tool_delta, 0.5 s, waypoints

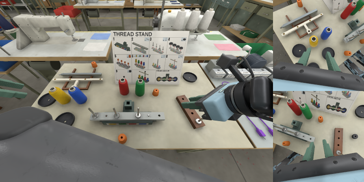R 182 274 156, -26 87 43, 85 0 52, 28. L -432 267 204, 34 87 36, 71 1 -70, 50. Base. Head 17 53. Camera 1220, 0 80 60, 100 0 0

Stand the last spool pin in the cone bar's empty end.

R413590513499500501500 L500500500500500500500 B500500500
